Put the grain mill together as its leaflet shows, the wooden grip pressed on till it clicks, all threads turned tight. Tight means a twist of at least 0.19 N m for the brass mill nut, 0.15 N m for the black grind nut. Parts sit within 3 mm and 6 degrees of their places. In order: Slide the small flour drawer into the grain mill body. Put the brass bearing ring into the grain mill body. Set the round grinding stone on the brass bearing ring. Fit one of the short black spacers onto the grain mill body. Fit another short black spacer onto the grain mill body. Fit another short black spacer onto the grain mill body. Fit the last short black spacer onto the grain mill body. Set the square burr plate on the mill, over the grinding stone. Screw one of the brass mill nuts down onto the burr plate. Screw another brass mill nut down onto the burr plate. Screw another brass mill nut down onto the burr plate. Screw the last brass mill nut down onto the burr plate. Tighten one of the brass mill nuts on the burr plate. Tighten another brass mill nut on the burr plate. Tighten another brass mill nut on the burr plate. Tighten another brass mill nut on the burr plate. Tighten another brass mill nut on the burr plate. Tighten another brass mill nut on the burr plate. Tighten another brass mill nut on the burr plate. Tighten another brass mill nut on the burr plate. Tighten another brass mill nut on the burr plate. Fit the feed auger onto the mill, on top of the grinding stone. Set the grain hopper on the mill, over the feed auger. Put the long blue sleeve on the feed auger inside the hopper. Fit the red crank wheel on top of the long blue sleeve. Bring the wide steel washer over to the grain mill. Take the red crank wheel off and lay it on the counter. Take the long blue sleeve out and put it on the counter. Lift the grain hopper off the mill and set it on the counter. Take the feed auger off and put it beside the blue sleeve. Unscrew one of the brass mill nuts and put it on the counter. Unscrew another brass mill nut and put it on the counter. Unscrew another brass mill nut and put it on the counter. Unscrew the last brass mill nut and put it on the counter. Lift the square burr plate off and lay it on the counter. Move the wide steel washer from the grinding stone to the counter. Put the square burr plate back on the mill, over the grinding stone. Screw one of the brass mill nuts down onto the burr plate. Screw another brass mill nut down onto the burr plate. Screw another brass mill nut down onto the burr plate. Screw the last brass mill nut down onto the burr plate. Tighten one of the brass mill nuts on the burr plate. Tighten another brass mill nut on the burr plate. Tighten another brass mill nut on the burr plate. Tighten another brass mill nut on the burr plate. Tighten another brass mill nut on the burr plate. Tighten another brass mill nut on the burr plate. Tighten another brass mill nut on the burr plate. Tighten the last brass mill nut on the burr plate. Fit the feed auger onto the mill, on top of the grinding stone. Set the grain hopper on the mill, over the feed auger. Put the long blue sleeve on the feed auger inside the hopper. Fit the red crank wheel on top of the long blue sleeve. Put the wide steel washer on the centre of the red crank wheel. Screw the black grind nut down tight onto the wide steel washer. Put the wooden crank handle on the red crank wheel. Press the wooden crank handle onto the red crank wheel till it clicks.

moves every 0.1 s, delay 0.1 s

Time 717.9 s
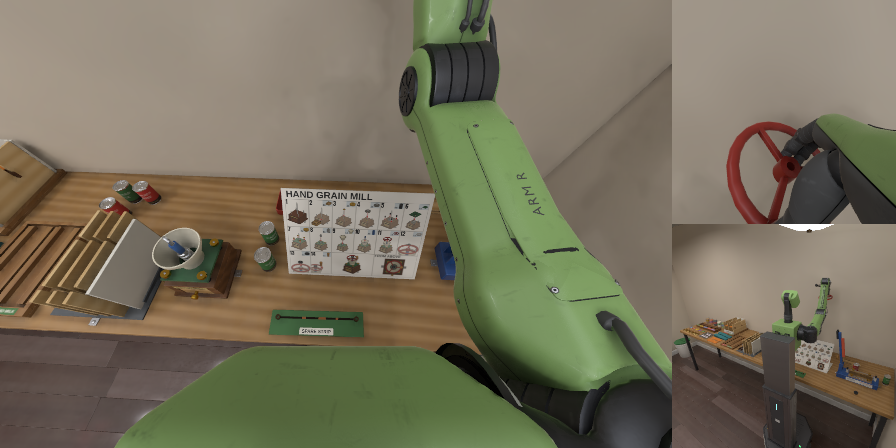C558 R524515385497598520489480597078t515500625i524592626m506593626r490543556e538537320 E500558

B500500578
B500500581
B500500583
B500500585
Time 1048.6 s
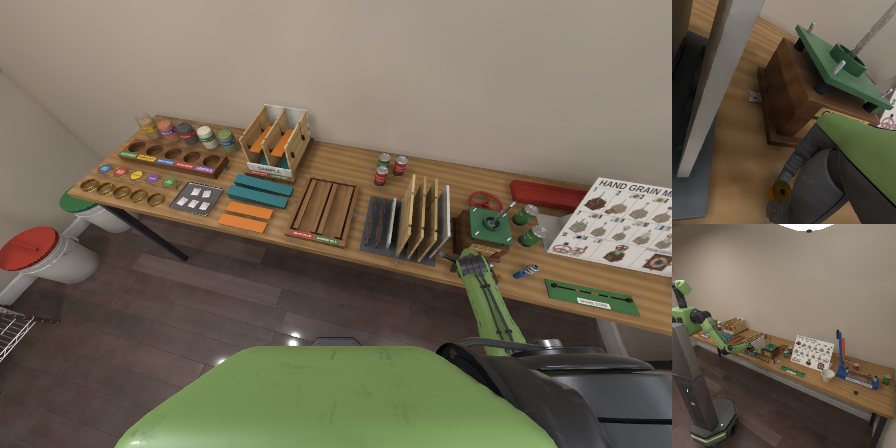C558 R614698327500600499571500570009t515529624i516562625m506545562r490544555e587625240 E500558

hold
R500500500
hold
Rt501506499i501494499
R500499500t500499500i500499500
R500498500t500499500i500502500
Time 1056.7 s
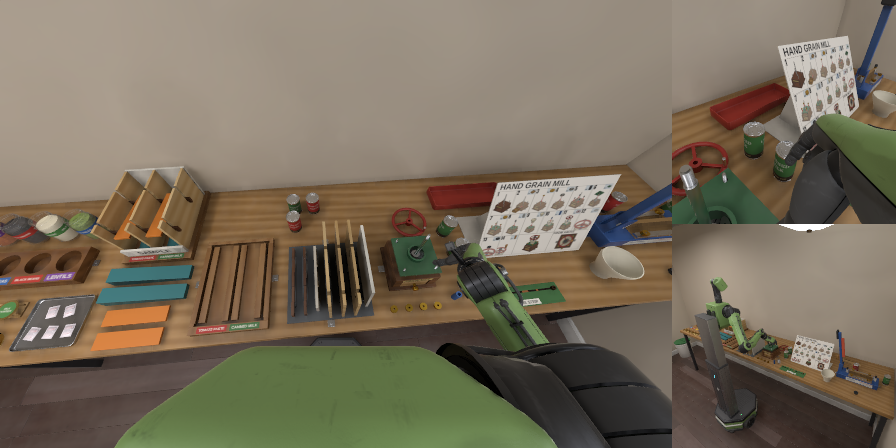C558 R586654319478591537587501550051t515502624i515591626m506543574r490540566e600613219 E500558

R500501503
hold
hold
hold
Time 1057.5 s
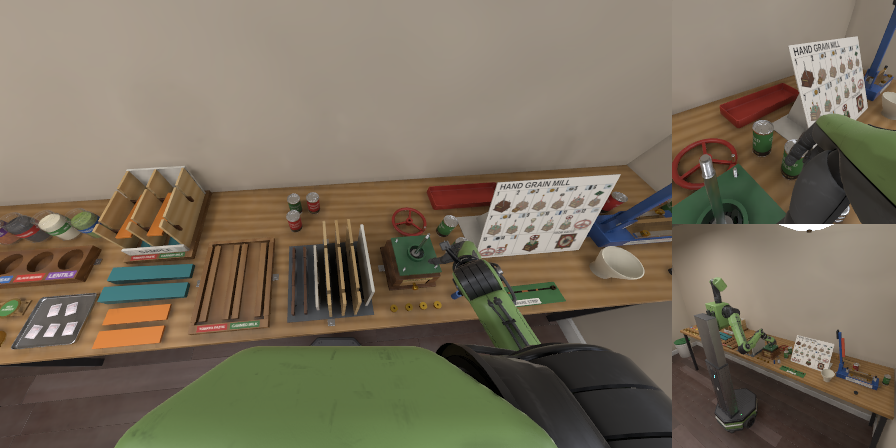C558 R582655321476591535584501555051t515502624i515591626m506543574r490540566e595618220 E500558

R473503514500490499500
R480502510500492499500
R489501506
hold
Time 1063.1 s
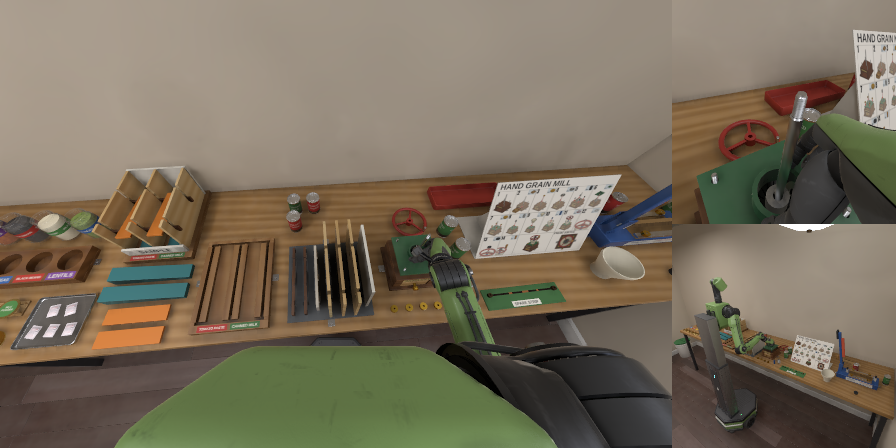C558 R570667327471591529571500570034t515514624i515580625m506545563r490542556e578628222 E500558

R499493499
R499494499
R499494499500500500500
R499494499
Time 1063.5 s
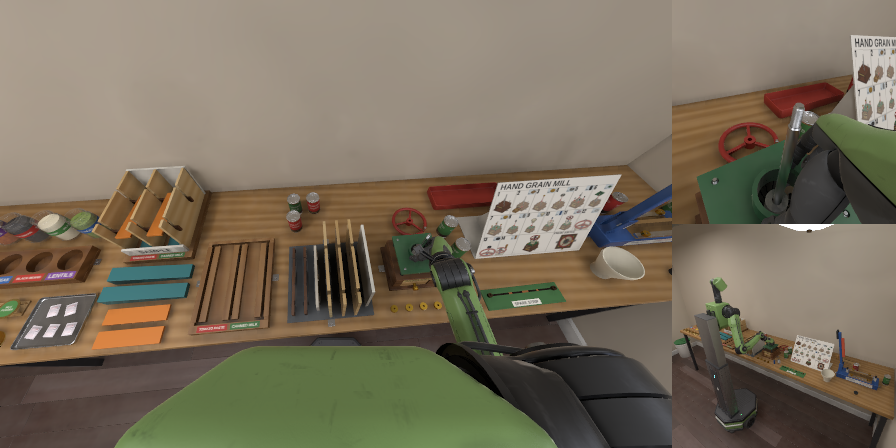C558 R570665327472591529571500570034t515514624i515580625m506545563r490542556e578628222 E500558

R498494499
R498494499
R498494499
R499494499
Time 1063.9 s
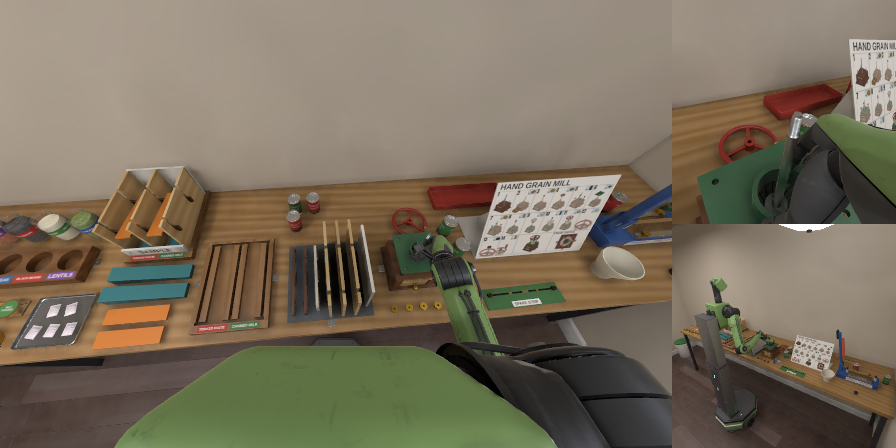C558 R570663327472591529571499570034t515514624i515580625m506545563r490542556e579628222 E500558

R499494499500499500500
R499495499
R499496500500500500500t504523496r499501500
R499498500
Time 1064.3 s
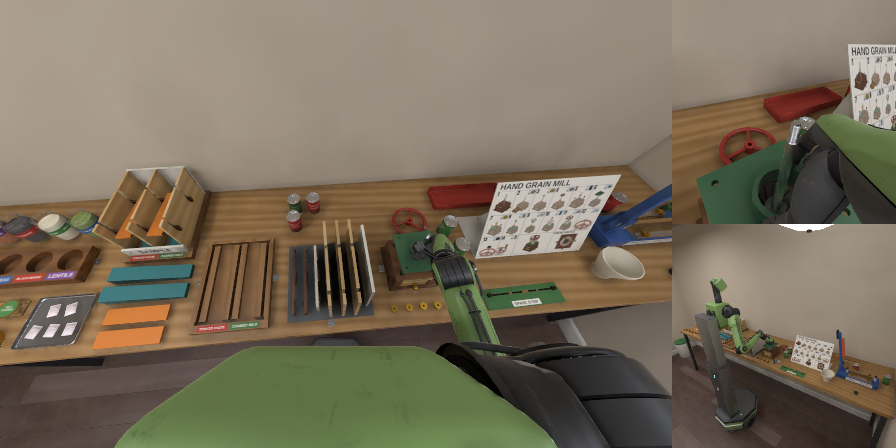C558 R569661327472591530571499570034t514514624i515580625m506545563r490542556e579627223 E500558

hold
hold
hold
hold
R499490499500501500500
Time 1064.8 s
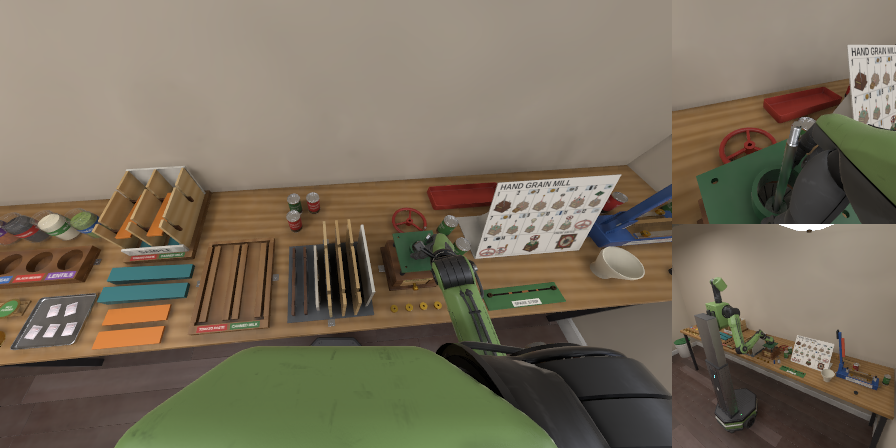C558 R569661327472591530571499570034t515514624i515580625m506545563r489543556e579628223 E500558

R499480500500502500500
R500474500500504500500
R500474499500504500500
R499474499500504500500
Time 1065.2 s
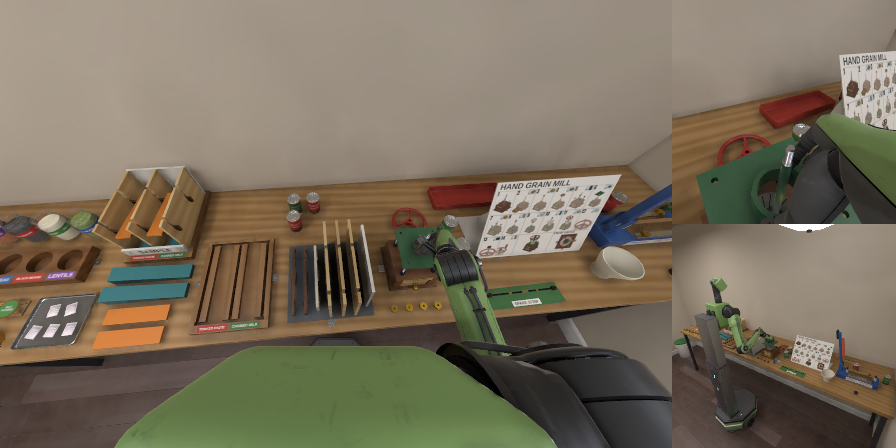C558 R569654327473591531574499567034t515514624i515580625m506545563r489543556e581627224 E500558

R499474500500504500500
R499474500500505500500
R499473500500505501500
R499473500500505500500
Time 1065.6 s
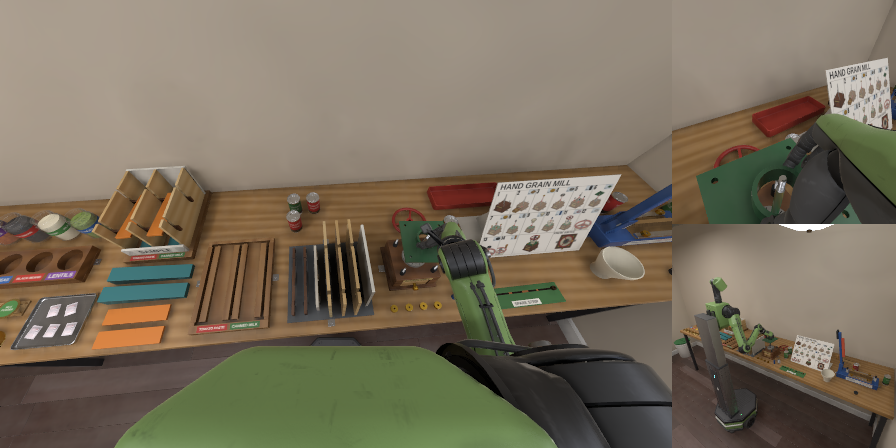C558 R569643327475591532578499562034t515514624i515580625m506545563r489543556e582627229 E500558

R499474500500504500500
R499475499499504500500
R499477499499504500500
R499484500
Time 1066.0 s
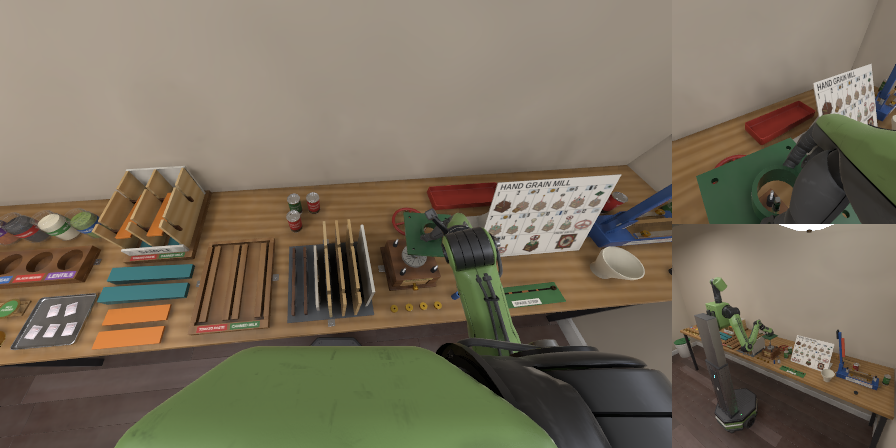C558 R569632327477591533582500557034t515514624i515580625m506545563r489543556e583627236 E500558

hold
hold
hold
hold
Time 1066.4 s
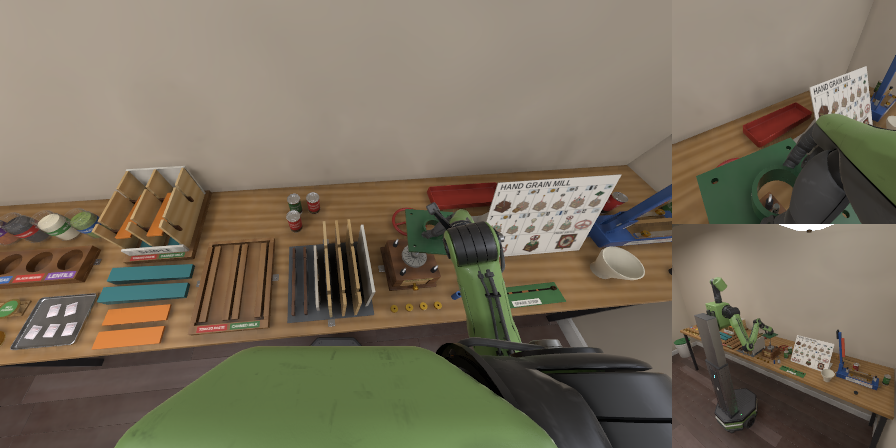C558 R569630328477592533583500556034t515514624i515580625m506545563r489543556e582628239 E500558

R499487505500501500500
R498478513
R494487529499498501500
R490504543498494501500
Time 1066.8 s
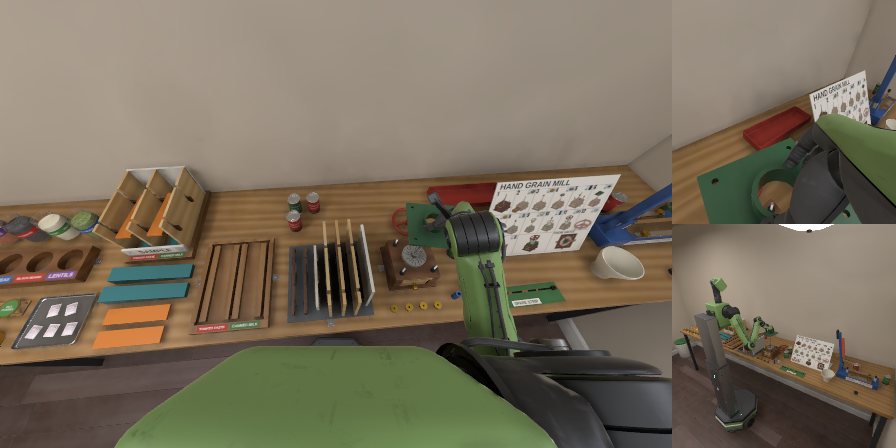C558 R569625331478591534583500556034t515514624i515580625m506545563r489543556e581628246 E500558

R486512549499490501500
R483512548500489501500
R479512546500489501500
R476511545500488501500
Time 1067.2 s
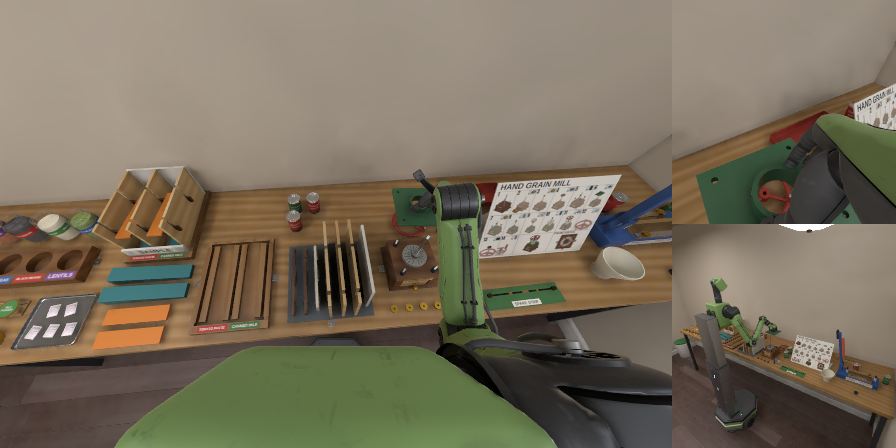C558 R562630351472592528575503566034t515514624i515580625m506545563r489543556e569629260 E500558

R472509543501487500500
R469507542501487500500
R467506540502487500500
R465505538502487500500
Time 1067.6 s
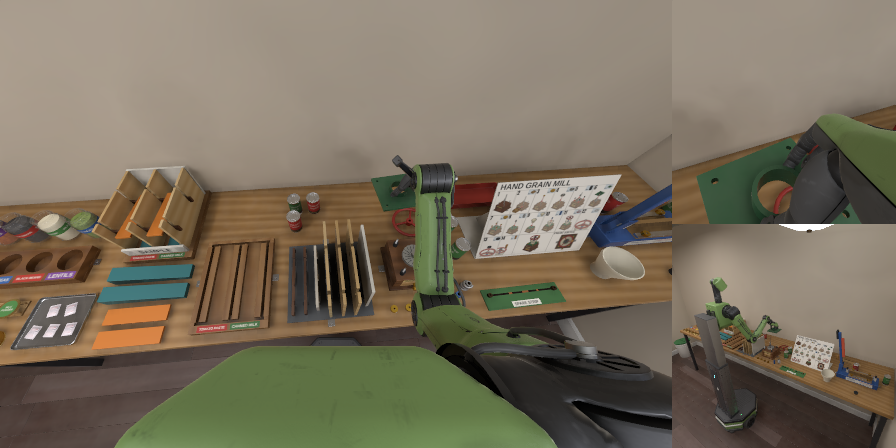C558 R550634369466592522561504579034t515514624i515580625m506545563r489543556e557627273 E500558

R464509534503487500500
R465516530503488499500
R475531519502492499500
R487543509501496500500
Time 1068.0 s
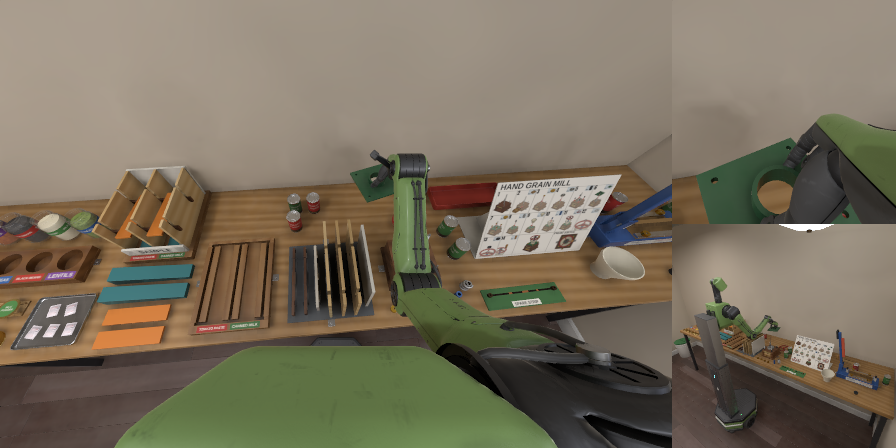C558 R536640382464591518546501589034t515514624i515580625m506545563r489543556e546623282 E500558

R496551502501499500500
R500552500
R501552499
R500552498
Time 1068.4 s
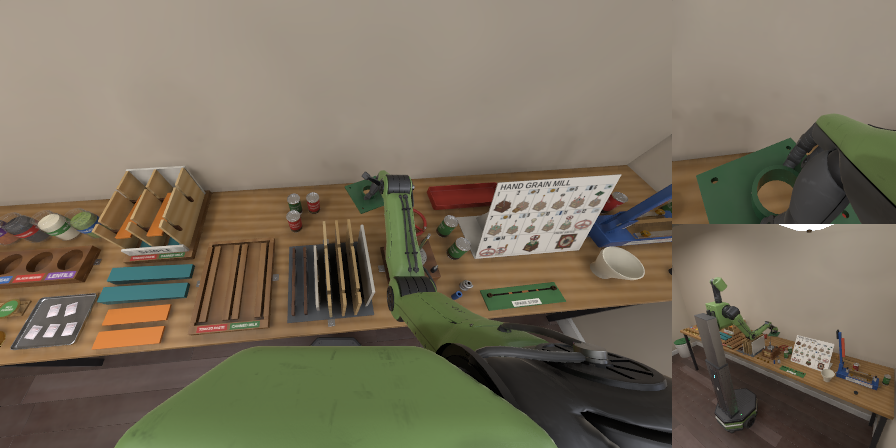C558 R533662384463591518544500590034t515514624i515580625m506545563r489543556e544624280 E500558

R500550499
R501546498
R501537499
R501528499
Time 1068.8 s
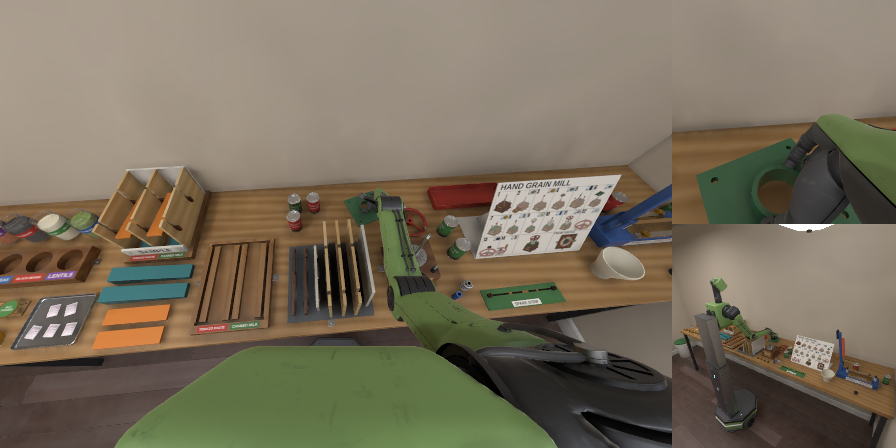C558 R533682383463591518545500590034t515514624i515580625m506545563r489543556e544624280 E500558

R501515499
hold
hold
hold
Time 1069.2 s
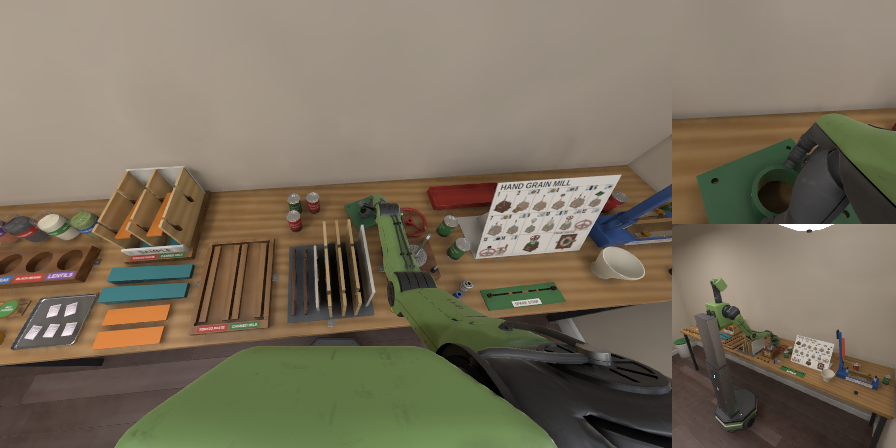C558 R533688383463591518545500589034t515514624i515580625m506545563r489543556e544623282 E500558

hold
hold
hold
R500498499
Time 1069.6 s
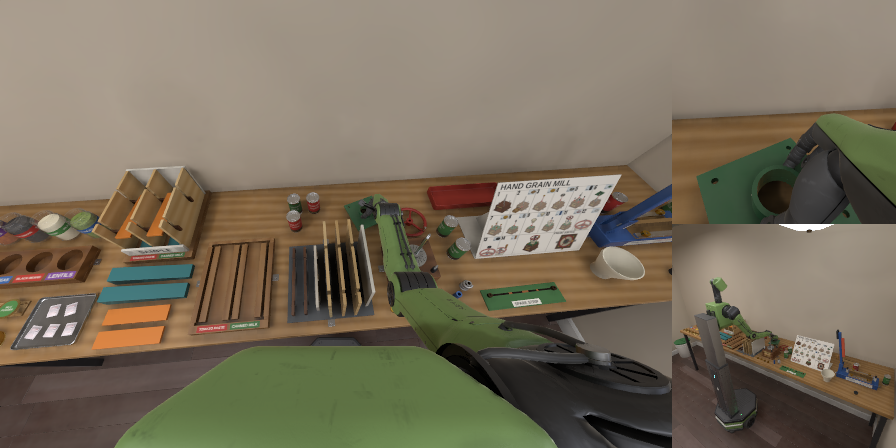C558 R534688383464591518545500589034t515514624i515580625m506545563r489543556e544623282 E500558

hold
hold
hold
R500507500
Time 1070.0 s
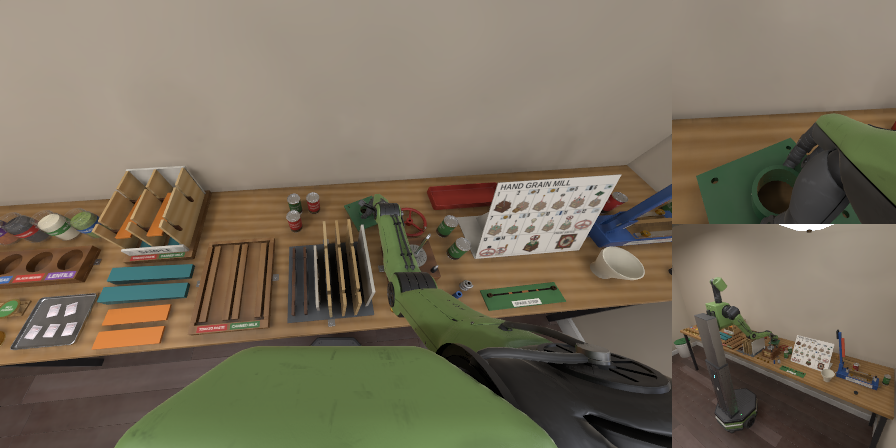C558 R534688383464591518545500589034t515514624i515580625m506545563r489543556e544623282 E500558

R500515500
R500517500
R501514501
R501508501
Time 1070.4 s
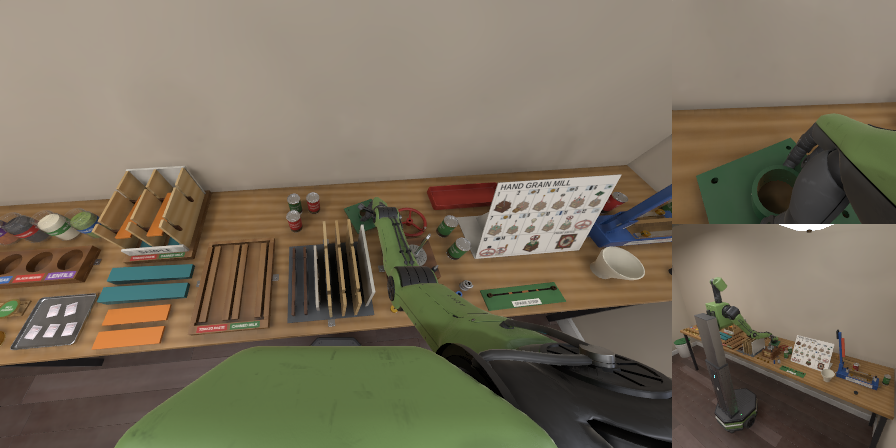C558 R534694383464591518545500589034t515514624i515580625m506545563r489543556e544621284 E500558

hold
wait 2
Rt501512499i501488499
R499498500t501500500i500499500
R499497499t500498500i500501500
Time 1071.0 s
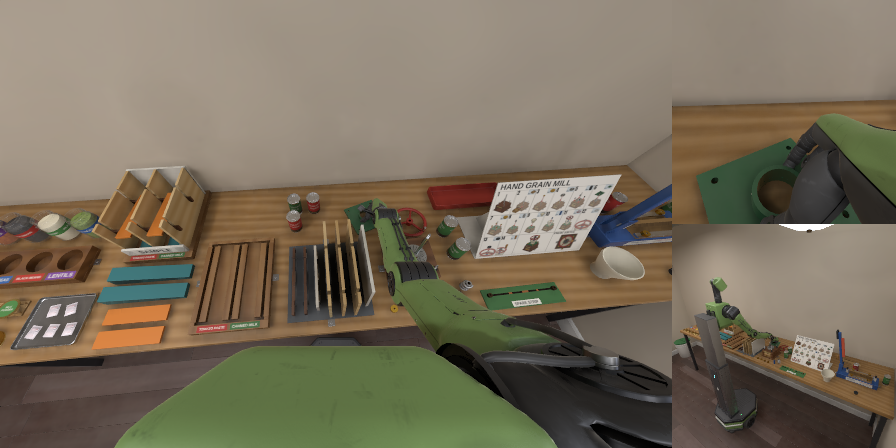C558 R534696384464591518545500589034t515513624i515580625m506545563r489543556e544620286 E500558

R499495499t500497500i500502500
R500490499t500497500i500504500
R500485499t500493500i500508500m500499503r500499502
R500481499t500492500i500509500m500500506r501498506
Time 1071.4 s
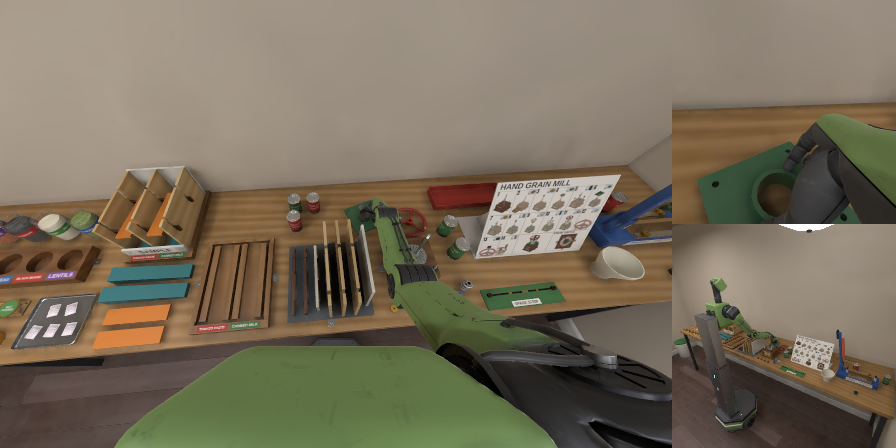C558 R534693384464591519545500589039t515510625i515583626m506545563r489543556e544621285 E500558

R500479500i500506500m500499507r501497507
R500485500m500500506r501498506
Rm500500505r500500504
Rr500500503
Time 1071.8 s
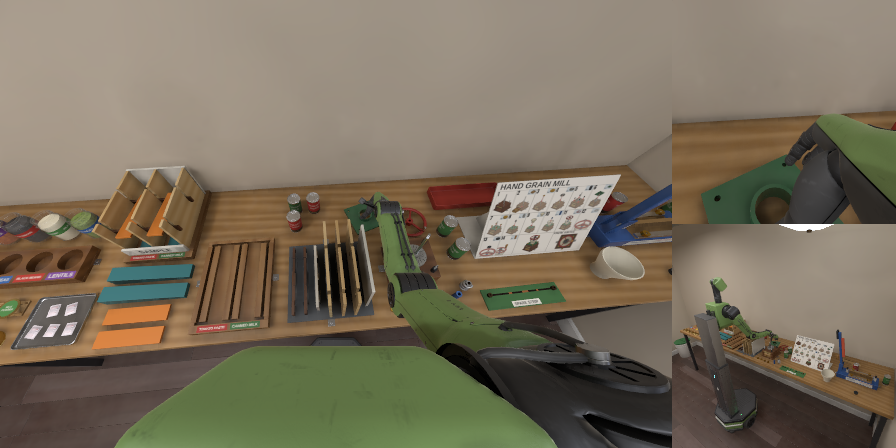C558 R534685384464591518545500589050t515502625i515591626m506544571r490540563e544624281 E500558

Rm500500502
hold
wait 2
Rt500497500i500504500
Rt500492500i500509500
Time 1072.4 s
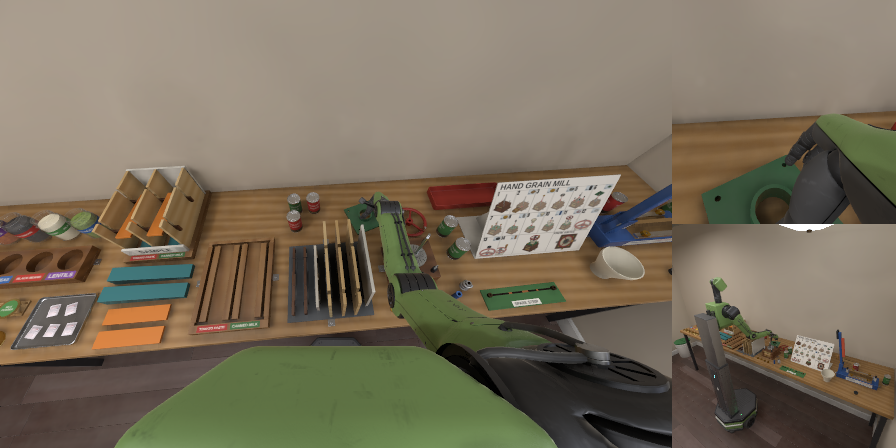C558 R534686384464591518545500589051t515502625i515592626m506544574r490540566e544624281 E500558

Rt500488499i501512498
Rt500489498i501509498
hold
hold
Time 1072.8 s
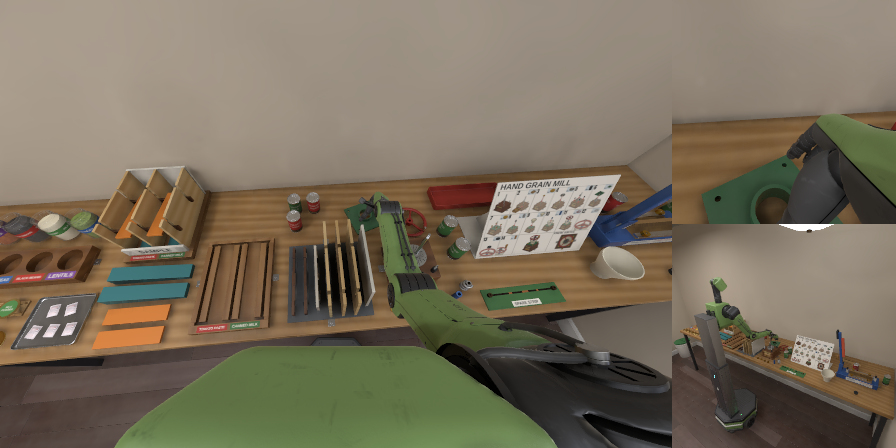C558 R534686384464591518545500589068t515490623i516602625m506544574r490540566e544624281 E500558

Rt500499500
hold
hold
R514491497499502499500t500508502i499497501
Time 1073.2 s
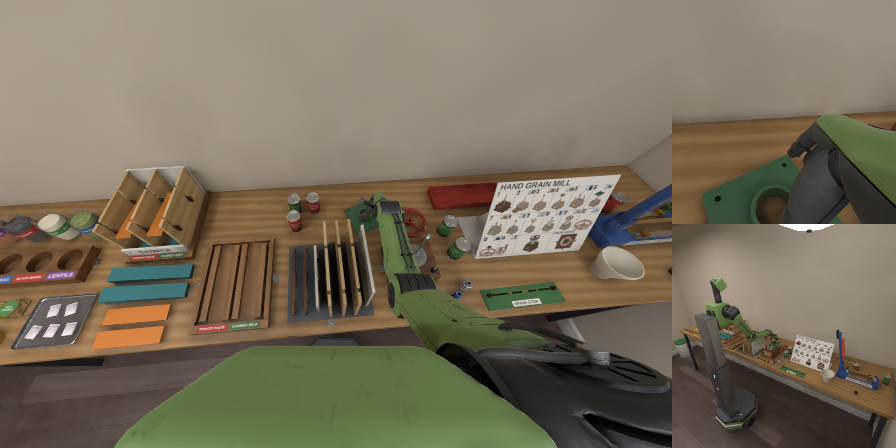C558 R534686384464591518545500589071t515488623i516603625m506544574r490540566e544624281 E500558

R529481494497504498500t500512502i499488501
R538473490496505496500t500512501
R540469486496505496500t500510498i500490496
R538467482496506496500t500509493i500491489
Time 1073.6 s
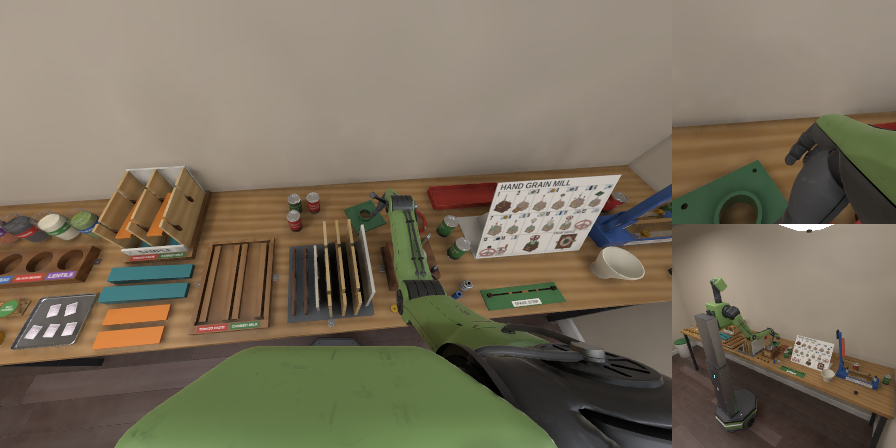C558 R546677381468593517550502587052t515500625i515592626m506544574r490540566e549625278 E500558

R535465480496506496500t500511487i501488483
R532464476496505495500t500511484i501489486
R529464473496505495500t501512488i502490492
R526464470496505495500t500505494i500497498
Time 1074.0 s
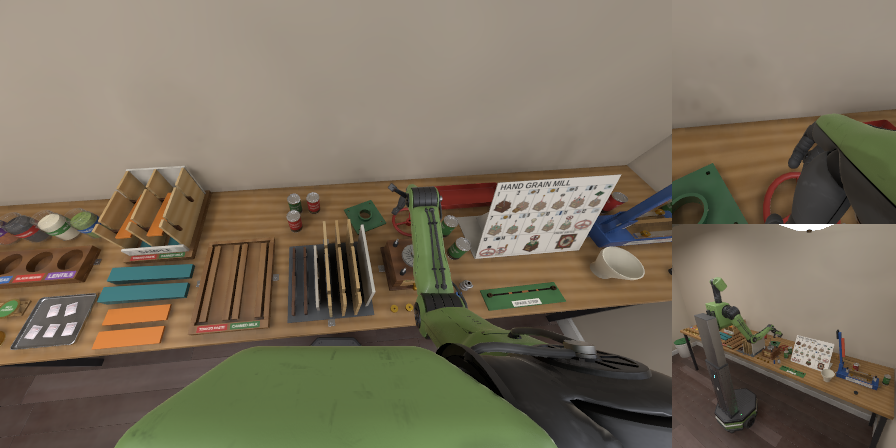C558 R561662372476596514557502582031t516514610i516577608m506544574r490540566e558627272 E500558

R523464468496505495500t500503498i500496500
R519464465496505495500i500499500
R515465463496504495500t501505499i501494499m500500499r500500499
R512466460496504495500t501502500i500499500m500500501r500500501
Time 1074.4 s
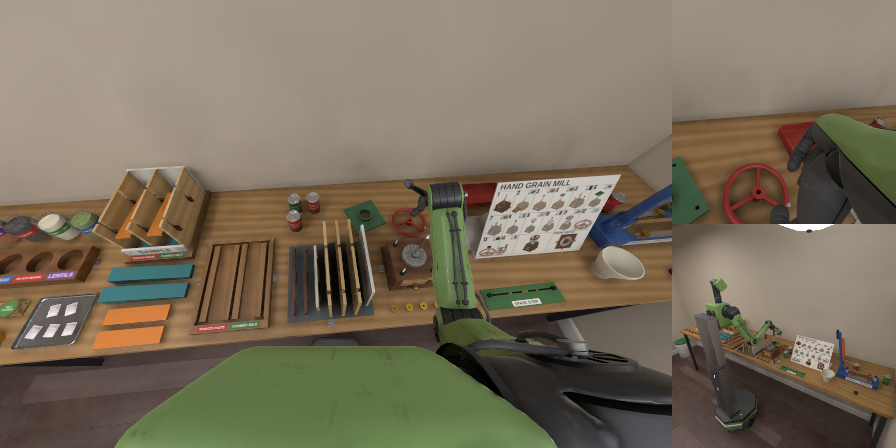C558 R570647358484598511563502578024t516519606i517572608m506544574r490540566e567628265 E500558

R510467459496504495500t501504499i501496499m499500500r500501500
R508469457496504495500t500509498i501492497m500500497r500501498
R506474456497503495500t500501500i500502500m500500501r499500500
R504494459497500495500t500498501m500500501r500499501
